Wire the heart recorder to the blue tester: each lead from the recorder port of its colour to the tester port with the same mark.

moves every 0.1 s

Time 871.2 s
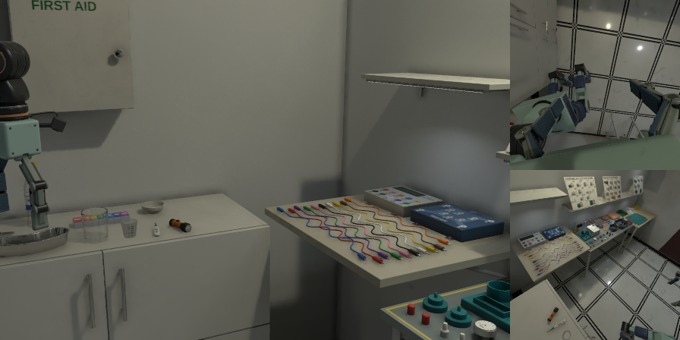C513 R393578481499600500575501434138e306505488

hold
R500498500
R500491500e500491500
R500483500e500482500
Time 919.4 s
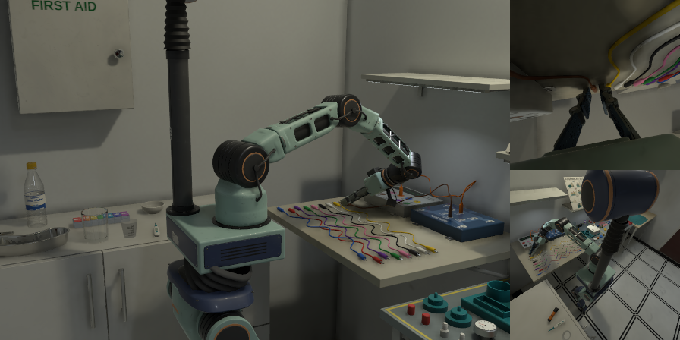C513 R582634703442557558430500429021e560546625

hold
R500502500500500500479
hold
hold
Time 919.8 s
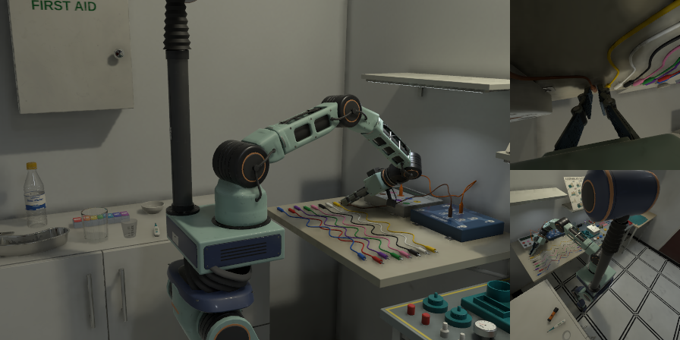C513 R582634703441557558430500429012e560546624

hold
hold
hold
hold
hold
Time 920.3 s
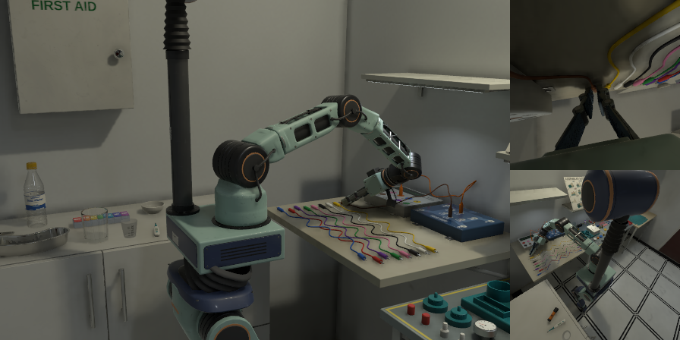C513 R582634703441557558430500429011e560546624

R501499501500500499500
R501495501499499497500
R500488500498496493500
R499483498497492487500
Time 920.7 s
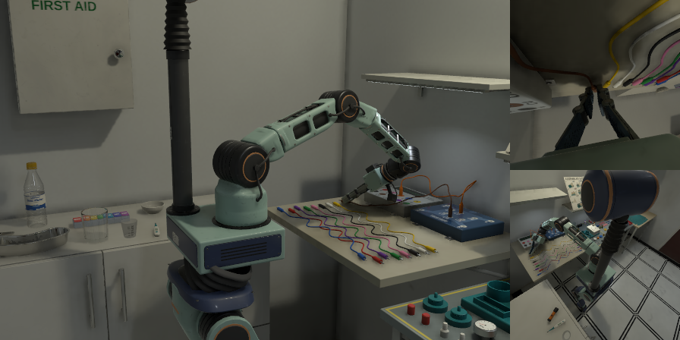C513 R582631703444562554433504426011e559543625

R499481498496488479500
R499481497495485473500
R501480496494484471500
R503479495493484470500
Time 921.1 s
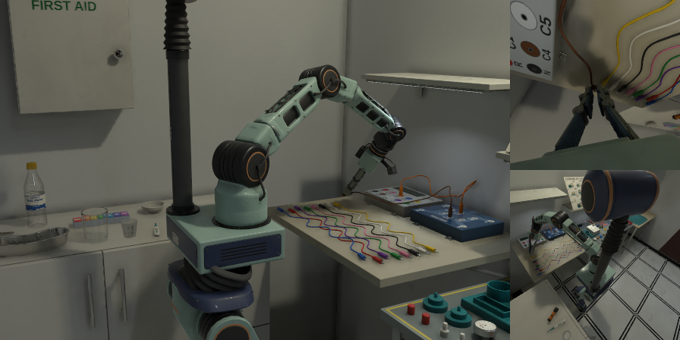C513 R582623702460582541453519414011e546527629

R507477496493484470500
R512475498493483470500
R519473500493483470500
R526472502494483470500
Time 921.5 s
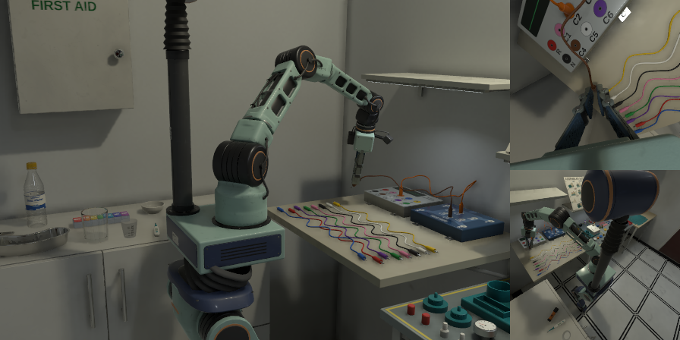C513 R588611701497597525491524403011e529514631

R531473505494482470500
R534477507494482471500e475495508
R534485508495483471500
R531493508495483471500
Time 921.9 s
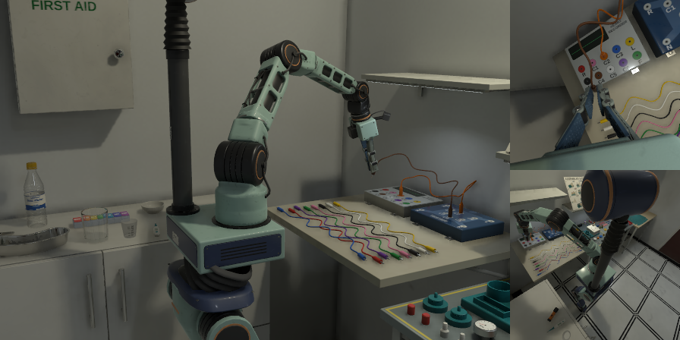C513 R603603703533592521526513404011e519511633

R523505506496486474500
R515517504497489480500
R508525502498493487500
R503528500499497494500
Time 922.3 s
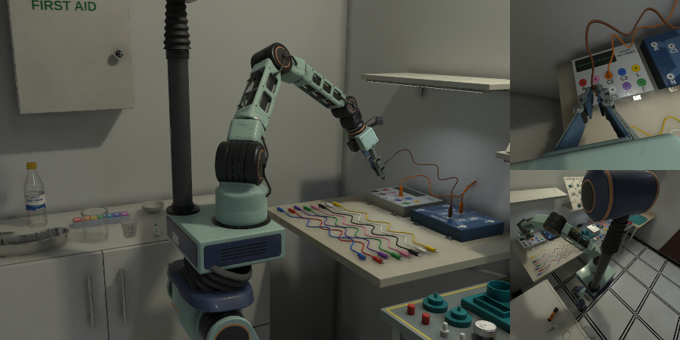C513 R608608705551583524541501409011e512513638

R500522500
R499514500
hold
hold
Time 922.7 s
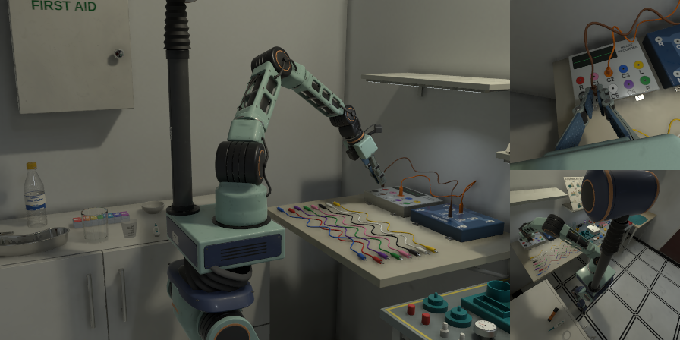C513 R608615705552582524541500409011e512516640

hold
hold
hold
hold
hold
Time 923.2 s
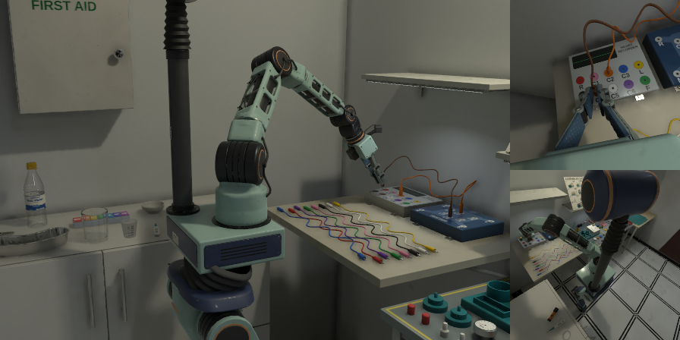C513 R608615705552582524541500409011e513516640

R500505499499500499500
R500508499498500498500
R500509499
R500507500
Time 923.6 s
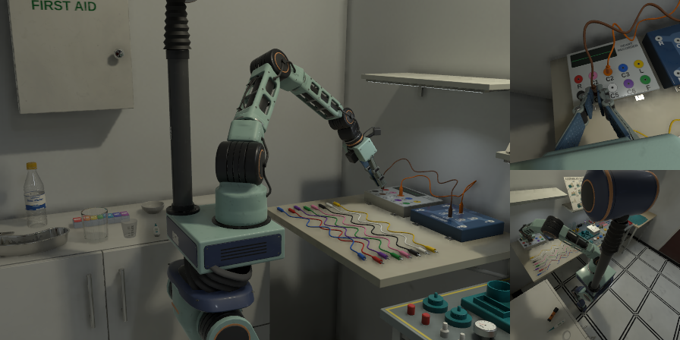C513 R608617705553582522541498409011e512518642

R500507499
R500507500
R500509500
R500512499499500501500
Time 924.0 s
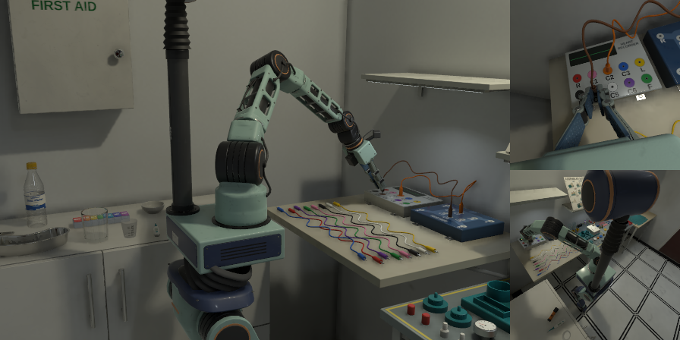C513 R608620705554581523541498409011e512519643

R499515499499500502500
R499515498498500503500
R498517498
R498514498
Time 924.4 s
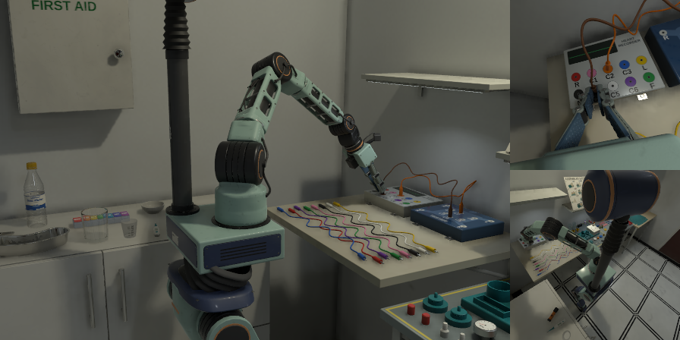C513 R608622705553582523542498409011e513520643

R498513498
R498512498
R499507499498500502500
R499503499499500501500
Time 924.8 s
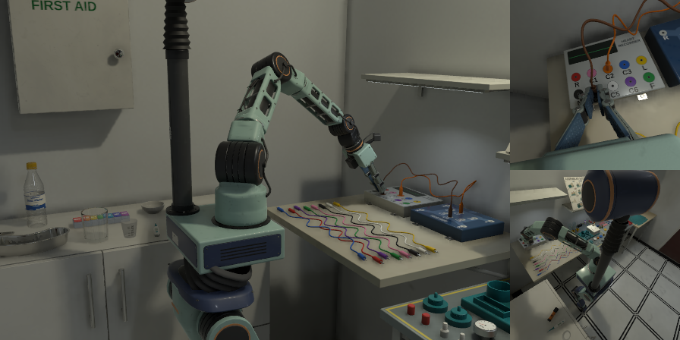C513 R608622705553581523542498409011e513520643

R499502500499500500500
hold
hold
R500502499500500501510
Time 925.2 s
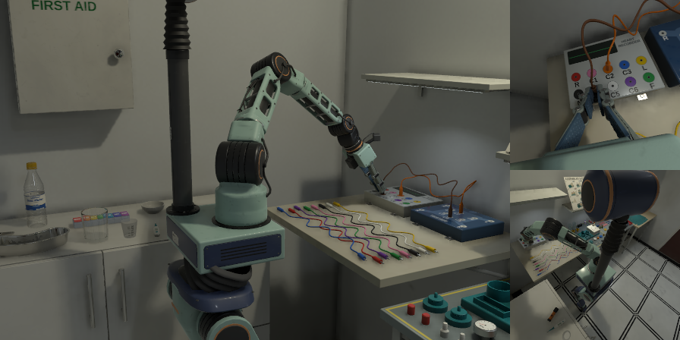C513 R608622705554581523542498409011e512520643

hold
R500501500
hold
hold
hold
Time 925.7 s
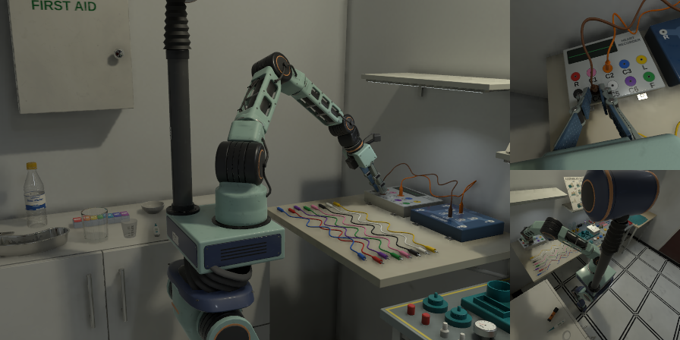C513 R608623705553582522541498409021e513520643

R497496499
R494490497
R489479495
R485470494
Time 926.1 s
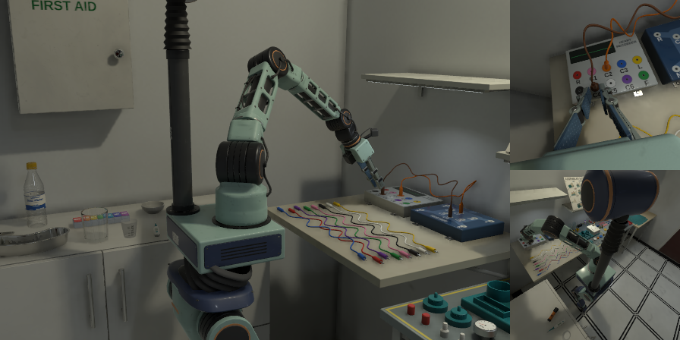C513 R606618703553582523542498409021e510516641

R483462494500502502500
R482461492501504505500
R484471492504509512500
R486484492507514519500
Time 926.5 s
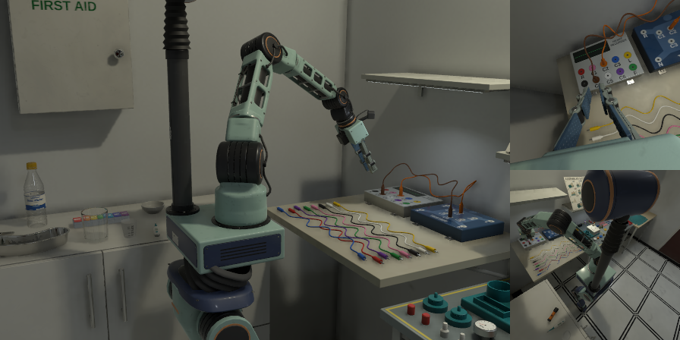C513 R598603700548585522535504407021e505506633

R487497492509517523500
R486506492510518526500
R486511492510519527500
R486515492511519528500
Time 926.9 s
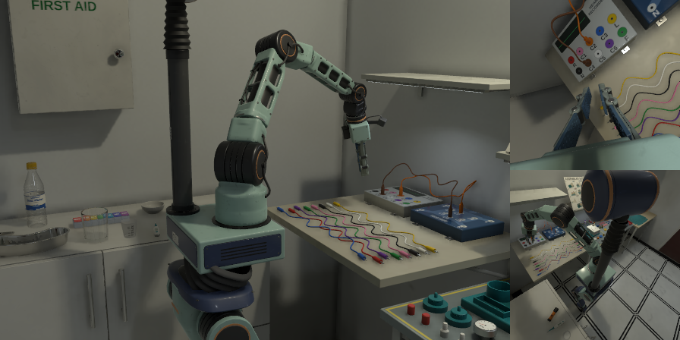C513 R591604696517595526499527404021e515504627

R487518493511519528500e528506493
R488520493511520528500
R488521494511519527500
R489520493511519527500
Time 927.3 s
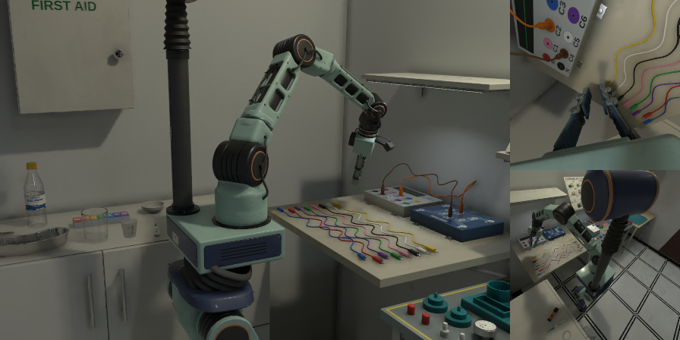C513 R586612694492592539464533413021e527507624

R489521492511519527500
R489521493511519527500
R489521493511519527500
R490520494511519527500
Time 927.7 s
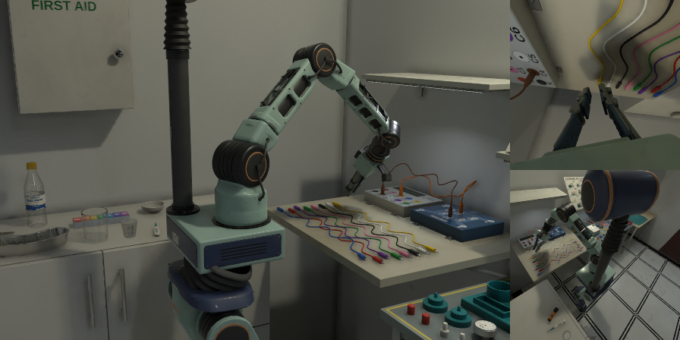C513 R580621691470573561425521437021e541512619

R490519496510518526500
R492517498509517523500
R494513499507513518500
R497508500505508511500
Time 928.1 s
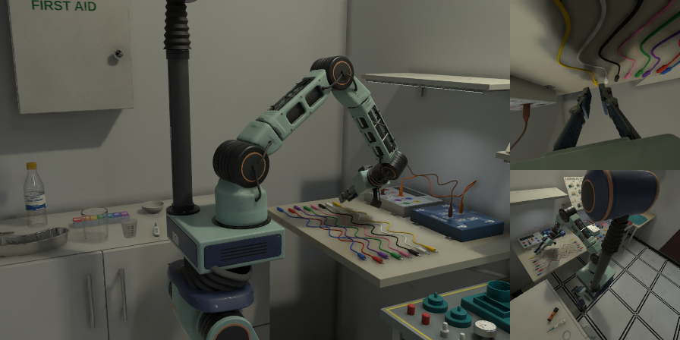C513 R577627690465555576410502457021e552520615

R498503500502503505500
R499501500
R500500500500500500500e498501504
hold
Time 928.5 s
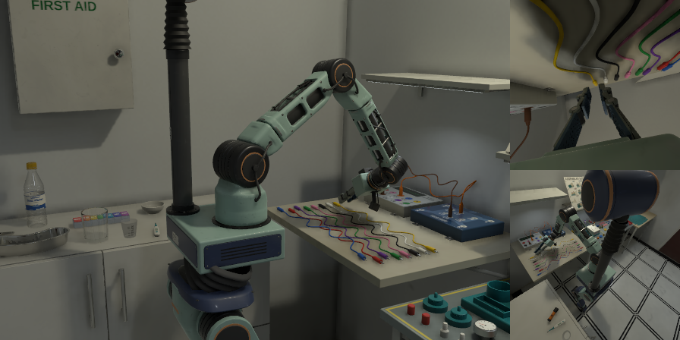C513 R577628690465553577409500459021e553521615

hold
R498501505
R495503511
R491506517
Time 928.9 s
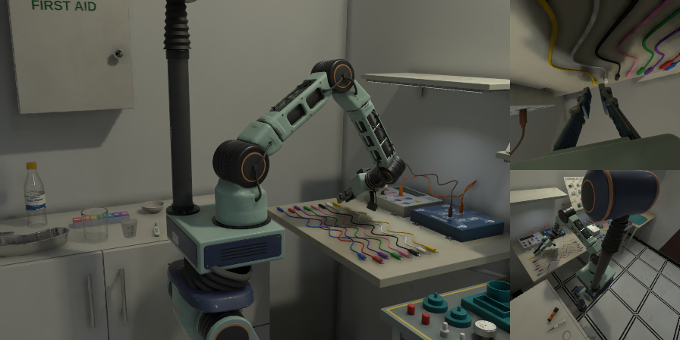C513 R576629694465553577409500458021e553522616

R490508519
R492510516
R495511512500500500500
R498510506
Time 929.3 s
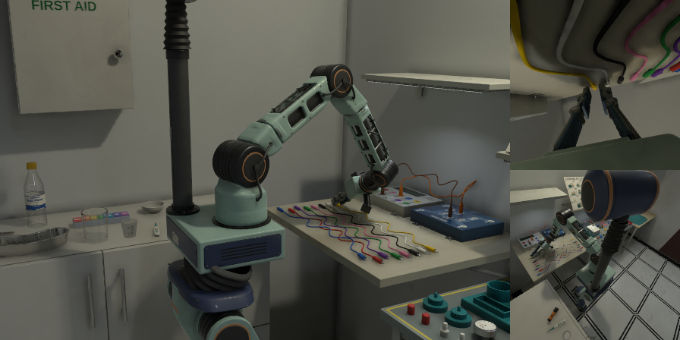C513 R573633700464553577409500458021e552525620

R499506503
R499502501
hold
hold
R500502500500500500479
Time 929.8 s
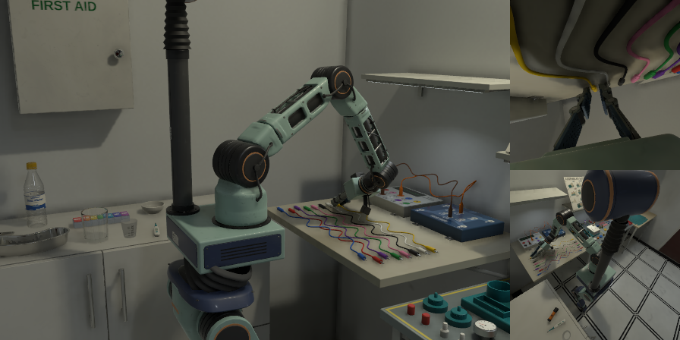C513 R572634700465553577409500458021e553526620

hold
hold
hold
hold
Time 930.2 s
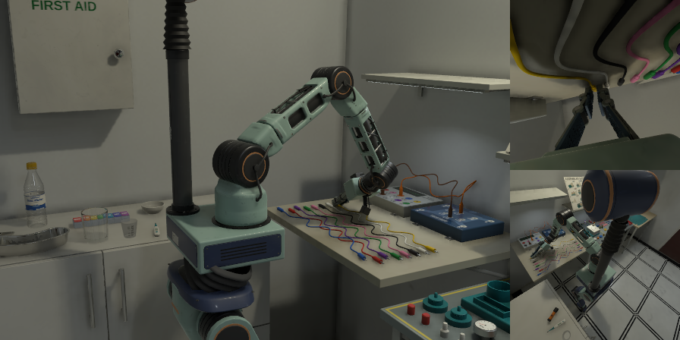C513 R572634700464553577409500458011e553526620

hold
hold
hold
R501499500499500499500
R501495500499499498500
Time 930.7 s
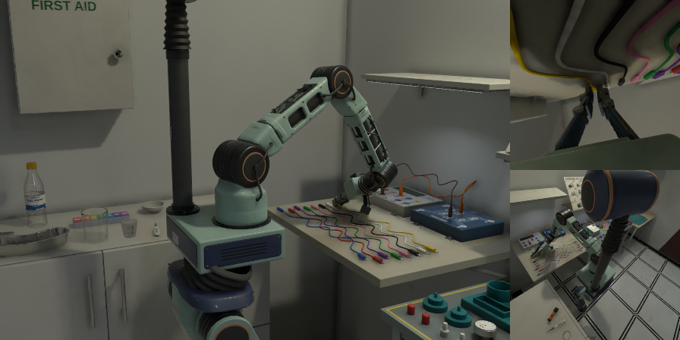C513 R573634700465554577409500458011e553526620

R503487499498495494500
R506480497496491488500
R512477495493486482500
R518476492491483477500
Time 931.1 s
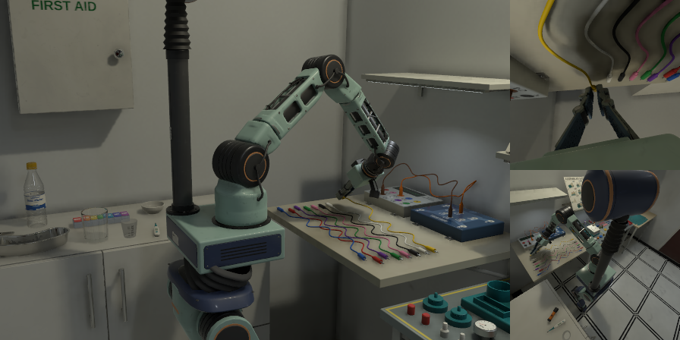C513 R576625698466566567419515443011e547519621

R523475489491481474500
R525475487491481474500
R526477485490481473500
R526478485490481473500
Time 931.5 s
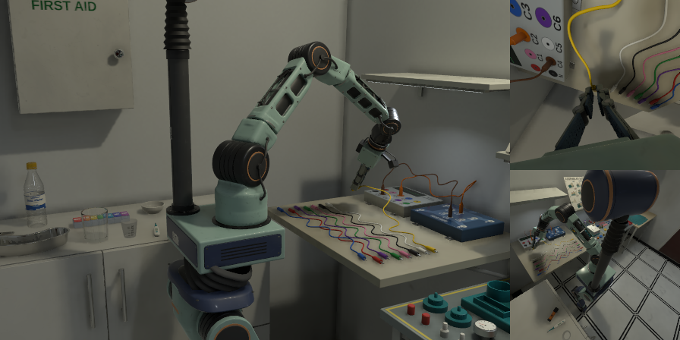C513 R587615692480586548449533420011e537511621

R525479484490481473500
R526481484490481473500
R528482486490481473500
R530485487489481474500
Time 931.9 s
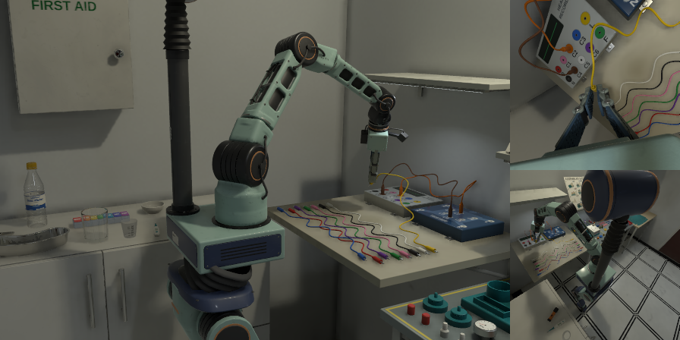C513 R599607686505594533488533406010e529506621

R536487488489481473500e484497507
R542489490489481474500
R548494492489481474500
R552499494490482475500
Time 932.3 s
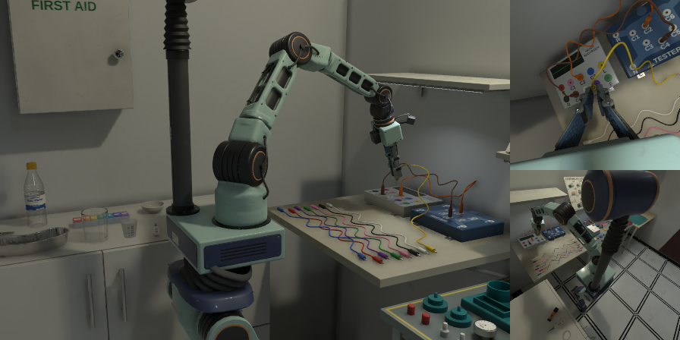C513 R616603682530592523522517404010e525506624

R546508496492485479500
R535517498494489484500
R521525499496493490500
R508528499
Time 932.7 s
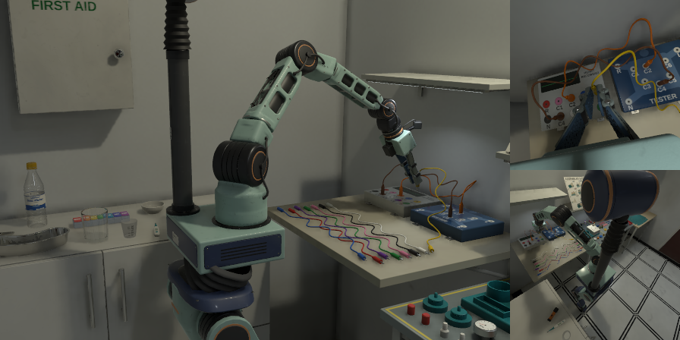C513 R631609681547585522541500409010e529511628

R501522499500500499500
R500513499
R500506500
hold
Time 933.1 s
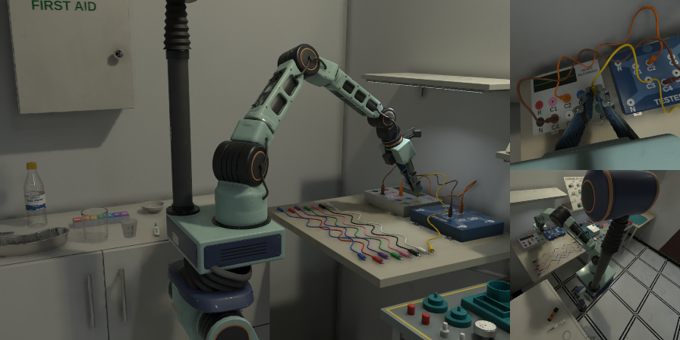C513 R632615680548585522541500409010e531514629

hold
hold
R500503501500500499500
R500507502
R499508502499500499500
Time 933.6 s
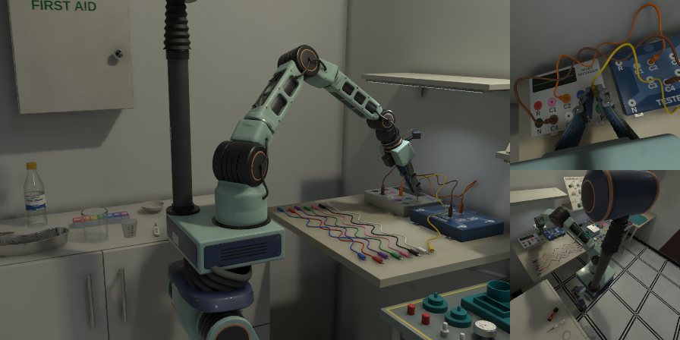C513 R632617681549584522541500409010e531514630

R499507501
R500507500
R500508499
R500509499
